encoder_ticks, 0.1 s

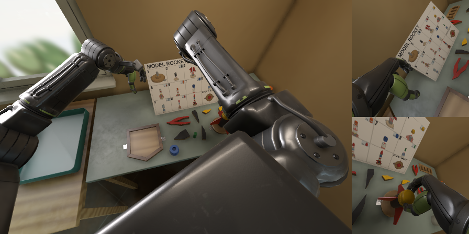R joints 99 9 132 135 -24 -71 -124, 249 -479 133, 1 0 -100, 72 -70 1, 36, tips 15 21 124, 24 71 125, 6 71 125, -10 40 58, -21 40 53. L joints 80 1 -75 71 65 -65 18, 536 -150 274, -1 0 -100, -62 78 0, 62, tips 15 -8 125, 24 -85 126, 7 -85 126, -10 -40 66, -22 -39 60. Torso joints 478. Base. Camera 83 -42 673, 46 -31 -83, -56 -83 0
3169,2147,3552,3582,1776,1244,641,36,15,21,124,24,71,125,6,71,125,-10,40,58,-21,40,53,2955,2056,1194,2857,2784,1310,2249,62,15,-8,125,24,-85,126,7,-85,126,-10,-40,66,-22,-39,60,478,0,0,2048

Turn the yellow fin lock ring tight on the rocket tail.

3238,2091,3625,3584,1936,1501,782,20,17,41,119,23,60,123,6,61,122,-10,41,57,-21,41,52,2953,2055,1193,2855,2783,1311,2249,62,15,-8,125,24,-85,126,7,-86,126,-10,-40,66,-21,-39,59,479,0,0,2048
